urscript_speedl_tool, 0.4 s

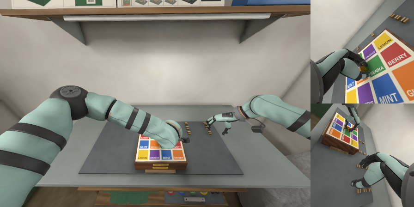R 293 391 344, 0 100 0, -84 0 55, 50, tips 13 8 105, 20 70 106, 6 71 105. L 21 450 319, -5 100 -3, 23 -1 -97, 14, tips 12 -24 105, 21 -51 106, 5 -52 106. Base. Camera 541, -1 56 83, 100 1 0

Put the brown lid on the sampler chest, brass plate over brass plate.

speedl(in_tool([0.000, 0.000, 0.000, 0.00, 0.00, 0.00]), a=5) # right
rq_move(97) # right
set_thumb([0.000, 0.000, 0.000]) # right
set_index([0.000, 0.000, 0.000]) # right
set_middle([0.000, 0.000, 0.000]) # right
speedl(in_tool([0.000, 0.000, 0.000, 0.00, 0.00, 0.00]), a=5) # left
rq_move(172) # left
set_thumb([0.002, 0.008, 0.000]) # left
set_index([-0.003, -0.018, 0.000]) # left
set_middle([0.000, -0.015, -0.001]) # left
set_base([0.000, 0.000, 0.000])
